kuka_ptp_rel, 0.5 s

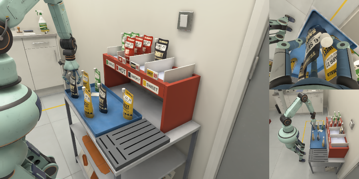R joints -41 47 110 -11 19 47, 331 306 115, 0 0 -100, 100 6 0, 52, tips 0 -34 146, 29 16 147, -29 17 146. Torso joints 306. Base. Camera 57 -773 571, 52 73 -44, 82 -58 2

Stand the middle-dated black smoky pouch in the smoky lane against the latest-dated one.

PTP_REL {A1 0.02, A2 0.27, A3 -0.11, A4 -0.09, A5 -0.15, A6 0.08}
GRIP(42.1)
SET_thumb({thumb_x 0.0, thumb_y 4.9, thumb_z 0.0})
SET_index({index_x -4.5, index_y -1.5, index_z 0.0})
SET_middle({middle_x 4.7, middle_y -2.7, middle_z 0.1})
